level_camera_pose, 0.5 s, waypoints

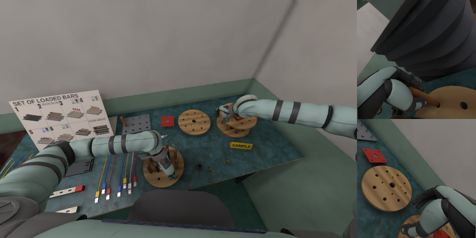R 225 491 418, 0 100 0, -29 0 96, 42, tips 13 12 105, 20 66 105, 6 67 106. L -44 581 161, 4 100 1, -72 2 69, 11, tips 12 -26 105, 20 -49 106, 5 -51 105. Base. Head 3 49. Camera 663, 0 76 65, 100 0 0
R556623355500600500471500596042t500500500i500500500m500500500 L489645290504600501428502569011t500500500i500500500m500500500 B500500500 E500500

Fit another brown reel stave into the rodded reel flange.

R556623355500600500471500596043t500499500 L489648290504600501428502569000t501491497i499503499m500506497
